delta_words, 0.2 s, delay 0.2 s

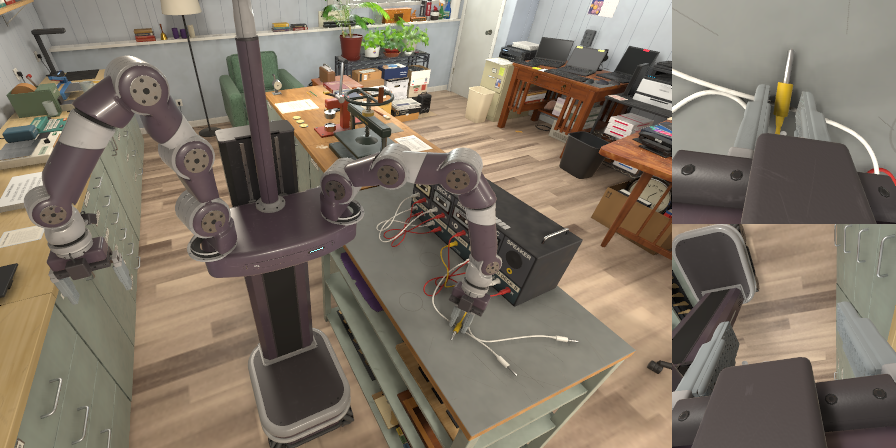R -522 586 517, 0 100 0, -92 0 -39, 94. L 361 867 625, -17 96 -21, -79 0 62, 27. Base. Camera 889, 0 62 79, 100 0 0

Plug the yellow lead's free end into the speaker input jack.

R left 1 L down 4 tipaway 0 B500500500
